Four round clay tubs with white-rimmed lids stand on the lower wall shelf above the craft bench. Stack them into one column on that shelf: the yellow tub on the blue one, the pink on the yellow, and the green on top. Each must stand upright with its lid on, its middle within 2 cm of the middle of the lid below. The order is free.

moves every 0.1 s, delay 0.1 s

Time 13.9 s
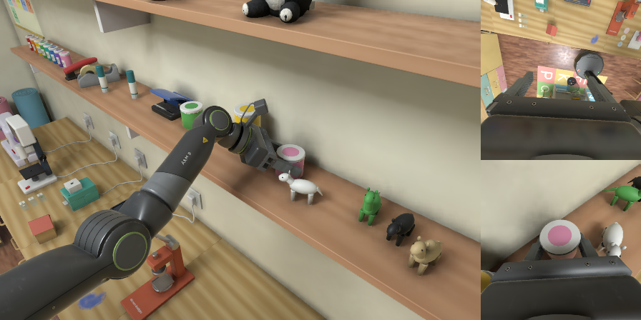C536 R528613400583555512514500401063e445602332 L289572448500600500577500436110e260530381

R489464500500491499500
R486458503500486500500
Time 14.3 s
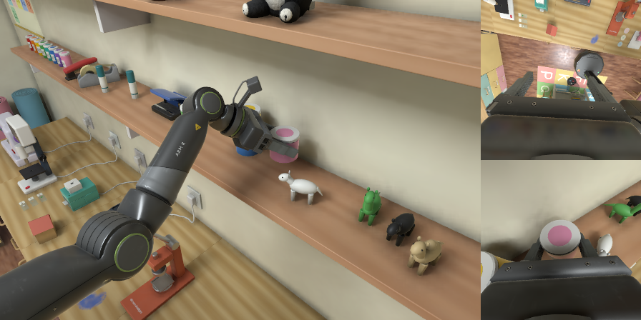C536 R523598402580554525529500404063e447601331 L289572448500600500577500436110e260530381

R480457517500480500500
R476465524500481500500
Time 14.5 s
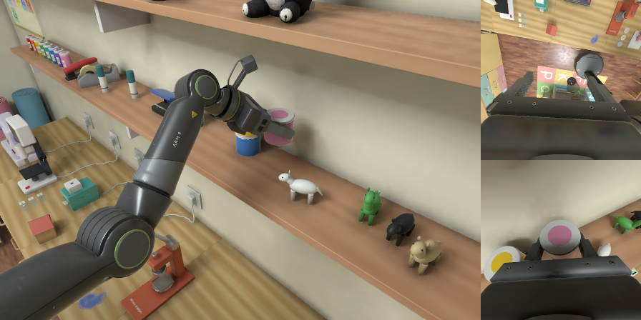C536 R519588406576554536543500410063e448596331 L289572448500600500577500436110e260530381

R473475530500481500500
R472488533500482500500
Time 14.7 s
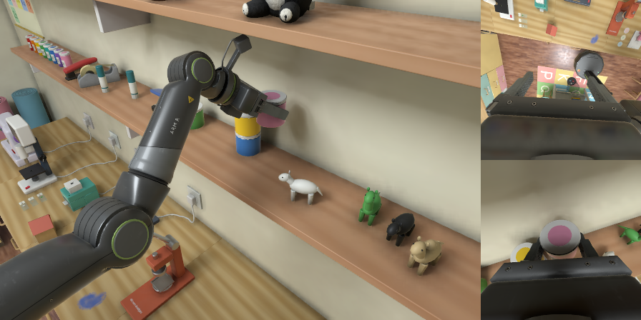C536 R512580414568555549559499419063e447591332 L289572448500600500577500436110e260530381

R474498532501484500500
R480503524501489500500
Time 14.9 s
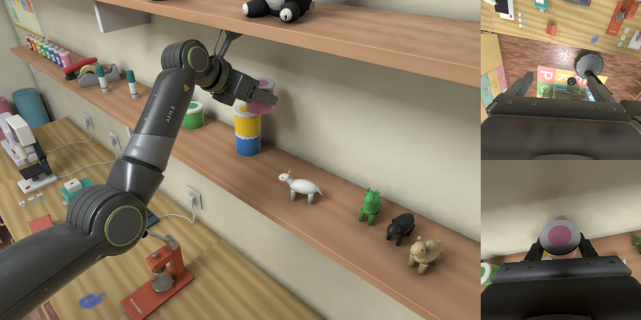C536 R508579420563555555566499425063e445588334 L289572448500600500577500436110e260530381

R487502514
R494500504500499500500
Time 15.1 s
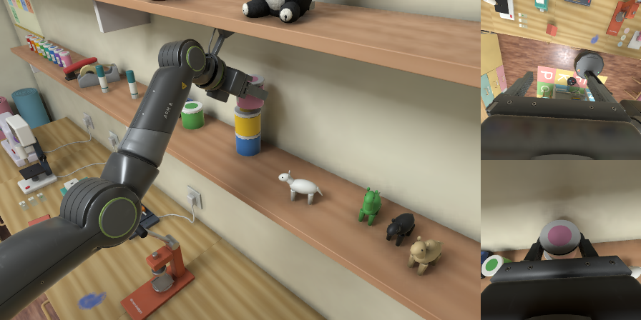C536 R504580426559554560571500430063e443587335 L289572448500600500577500436110e260530381

hold
hold
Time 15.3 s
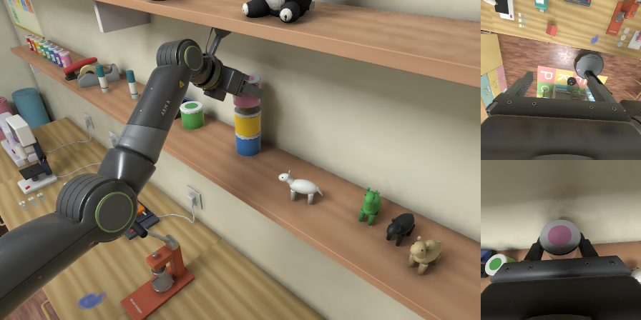C536 R503580427559555560571499430063e442586336 L289572448500600500577500436110e260530381

hold
hold
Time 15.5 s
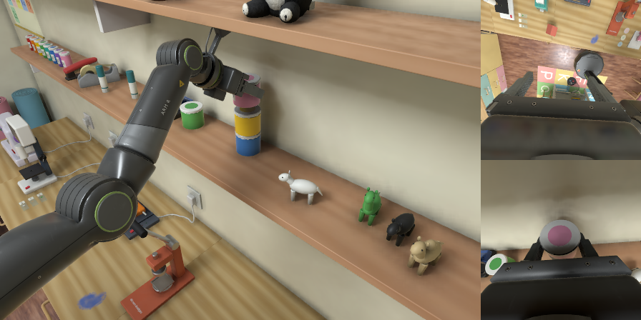C536 R503580427559555560571500430063e442586336 L289572448500600500577500436110e260530381

hold
hold
R499500498
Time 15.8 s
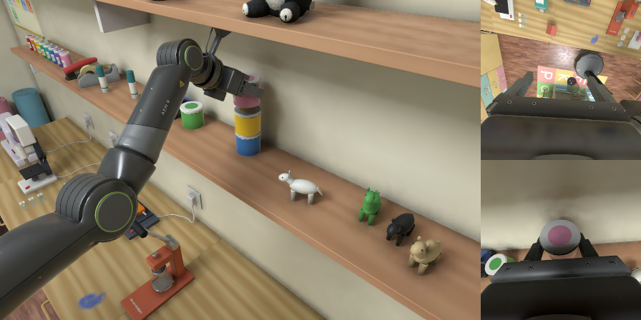C536 R503580427559555560571500430063e442586336 L289572448500600500577500436110e260530381

hold
hold
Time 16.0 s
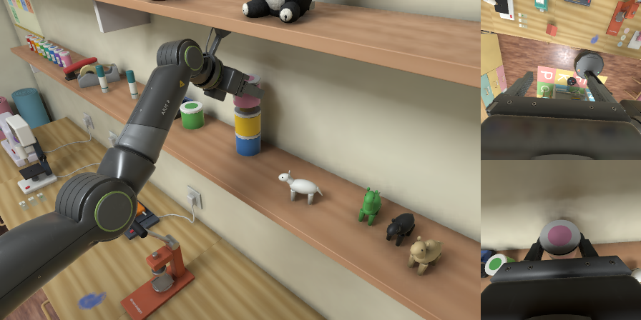C536 R503581427559555560571500430063e442586336 L289572448500600500577500436110e260530381

R500498496
hold
R500501496
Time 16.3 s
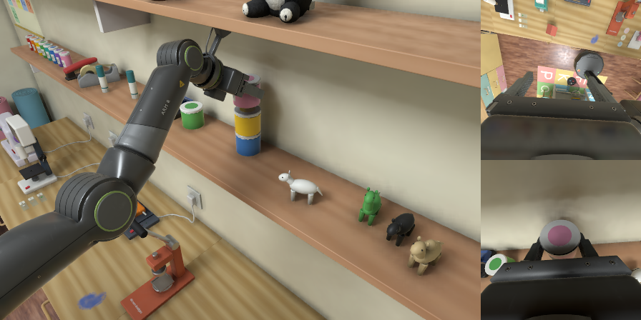C536 R503581427559555560571500430063e442586336 L289572448500600500577500436110e260530381

R499505497
R499508497
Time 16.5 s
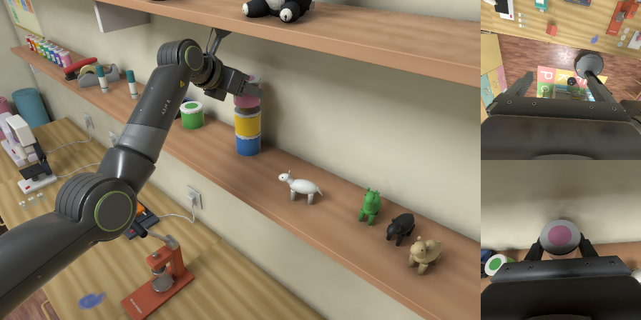C536 R503581427559555560571500430063e442587336 L289572448500600500577500436110e260530381

R499508497
R500506497
